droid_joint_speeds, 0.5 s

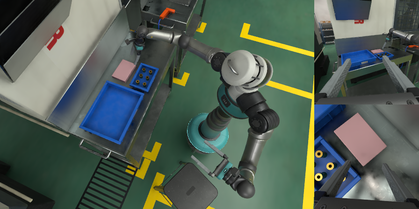R joints 30 68 -3 67 -113 87 -17, 419 -572 936, 38 -2 -93, -7 -100 0, 80. L joints 16 32 33 123 -68 88 -27, 346 183 1138, 40 -92 -7, -92 -40 5, 80. Torso joints 216. Camera 564 253 1983, -14 -38 -91, -92 39 -2

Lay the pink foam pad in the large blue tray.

[0.54, -0.30, -0.45, -0.57, -0.33, 0.07, -0.19, 0.00, 0.00, 0.00, 0.00, 0.00, 0.00, 0.00, 0.00, 0.00, 0.000]
